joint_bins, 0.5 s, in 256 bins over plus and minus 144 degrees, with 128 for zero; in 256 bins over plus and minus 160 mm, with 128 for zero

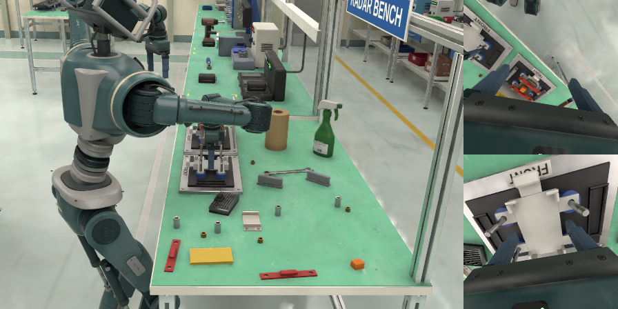R joints 82 26 -98 111 -101 82 -62, 373 -54 909, 0 0 -100, 53 85 0, 88. L joints -15 127 37 123 -51 84 -132, 328 256 1162, 0 0 -100, 0 100 0, 110. Torso joints 429. Base. Camera -500 -1425 1619, 53 75 -39, 83 -56 3

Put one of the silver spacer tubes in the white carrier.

134 132 132 130 135 132 125 205 128 128 128 128 128 128 128 255 130 128 128 128
